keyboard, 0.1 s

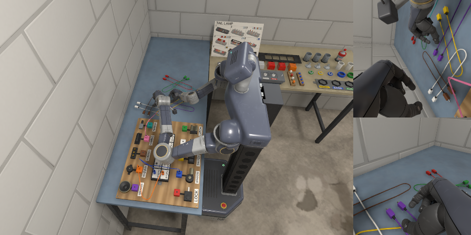R -49 1209 1111, -58 81 5, -19 -20 96, 13, tips 15 27 124, 15 66 125, 6 43 74, -10 40 66, -21 39 60. L -142 1097 973, -58 79 21, -35 -1 -94, 13, tips 15 -27 124, 15 -67 126, 6 -44 74, -10 -40 66, -22 -39 60. Base. Camera 1289, 0 79 61, 100 0 0

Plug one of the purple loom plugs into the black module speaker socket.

R> d3 r3 w7 k4 e5 j3 x1
